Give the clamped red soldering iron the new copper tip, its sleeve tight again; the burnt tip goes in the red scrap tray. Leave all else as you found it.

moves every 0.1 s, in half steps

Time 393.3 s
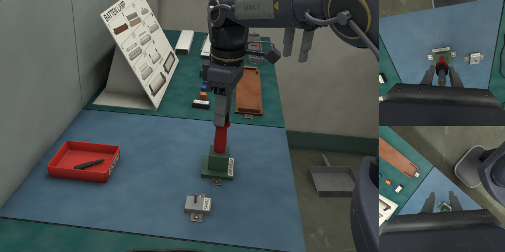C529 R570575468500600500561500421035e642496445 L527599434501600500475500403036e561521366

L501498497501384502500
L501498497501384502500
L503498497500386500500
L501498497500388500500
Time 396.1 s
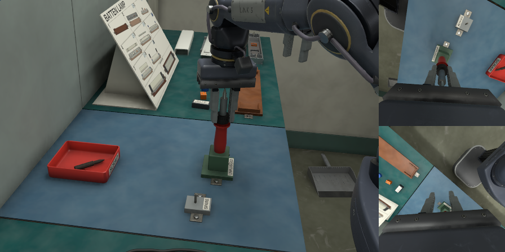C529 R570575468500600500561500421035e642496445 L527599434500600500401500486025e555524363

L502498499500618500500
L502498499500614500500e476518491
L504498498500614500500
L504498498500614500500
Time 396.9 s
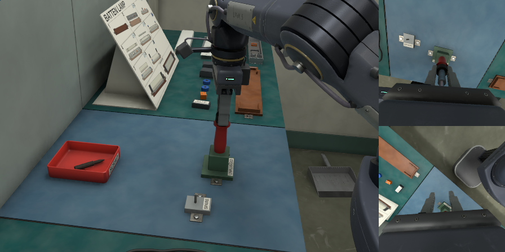C529 R570575468500600500561500421035e642495445 L527599434500600500509500600025e548530359

L504498498500616500500
L504498498500616500500
L504498498500610500511e482522495
L504498498500570500500
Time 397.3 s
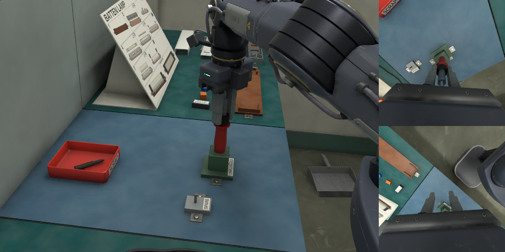C529 R570575468500600500561500421035e642495445 L527599434500600500577500564025e545533358

L504498498500528500500
hold
L501500497
hold
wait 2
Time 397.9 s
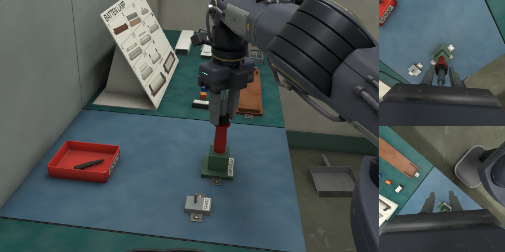C529 R570575468500600500561500421035e642495445 L527599434500600500580500560036e544534358

L501498497500456500500
L501498497500412500500
L501498497500396500500
L501498497500392500500
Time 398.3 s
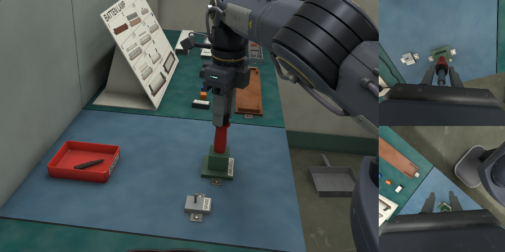C529 R570575468500600500561500421035e642495445 L527599434500600500542500591036e546532358

L502498499500392500500
L502498499500392500500
L501498497500394500500
L501498497501392502500
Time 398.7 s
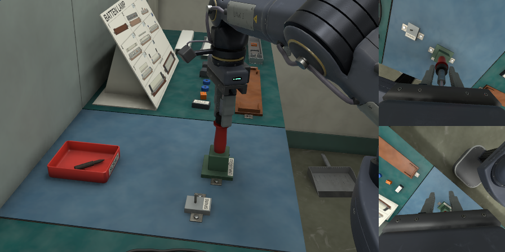C529 R570575468500600500561500421035e642495445 L527599434500600500474501597036e549529360

L503498497501394502500
L503498497500392500500e511492506
L501498497500392500500
L502498499500392500500
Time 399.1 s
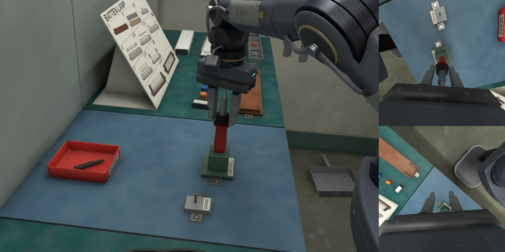C529 R570575468500600500561500421035e642496445 L527599434500600500409500541036e552526361

L502496499500394500500
L501498497500394500500
L501498497500392500500
L503498497500394500500
